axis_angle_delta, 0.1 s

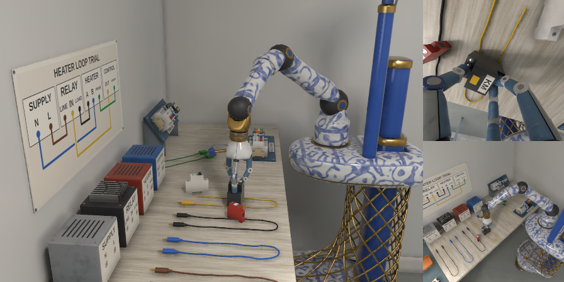R 423 423 67, 1 0 -100, -11 -99 0, 33, tips 0 -57 147, 7 4 147, -8 4 147. Base. Camera 360 1701 647, 11 -94 -32, -99 -11 -1

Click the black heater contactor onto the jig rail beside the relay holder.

position: 0.0 0.0 0.0; gripper: 1.3; thumb: 0.0 1.9 -0.1; index: -1.0 -0.6 -0.9; middle: 1.1 -0.6 -0.9
